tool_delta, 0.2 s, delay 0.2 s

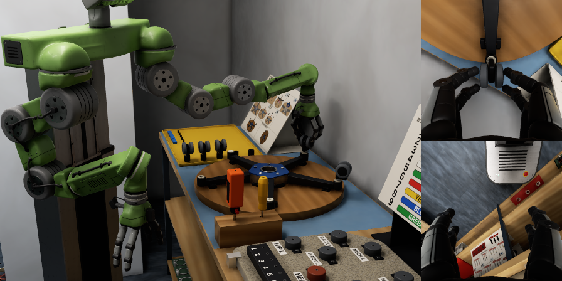R -201 729 1247, 0 100 0, 49 0 87, 126, tips 18 -74 147, 18 74 147, -18 74 147, -18 -74 147. L 376 649 1983, 6 99 10, -74 -2 67, 42, tips 18 28 146, 18 -30 146, -18 -30 146, -18 29 147. Base. Camera 782, 0 32 95, 100 1 0

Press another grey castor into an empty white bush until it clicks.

R500500500 L498501473500500500504t500503500i500499500m500499500r500503500 B500500500
